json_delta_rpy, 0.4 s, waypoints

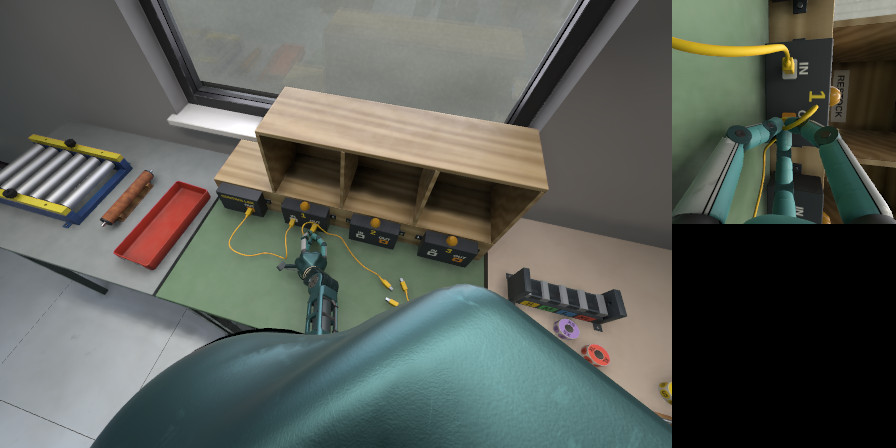R 477 -307 49, 75 -64 -18, -24 -51 82, 0, tips 0 -10 154, 8 5 154, -4 2 149. Base. Head -43 57. Camera 77 -42 854, 40 -38 -84, -69 -73 0

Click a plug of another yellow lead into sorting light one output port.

{"arm": {"position": {"x": 11.0, "y": -17.3, "z": 6.2}, "rotation": {"roll": -0.7, "pitch": -0.6, "yaw": -0.6}, "thumb": {"thumb_x": 0.0, "thumb_y": 9.2, "thumb_z": -4.0}, "index": {"index_x": -12.0, "index_y": -7.0, "index_z": -6.0}, "middle": {"middle_x": 1.8, "middle_y": -1.3, "middle_z": -0.6}}, "base": {"forward": 0.1, "left": 0.0, "turn_left": 0.0}}
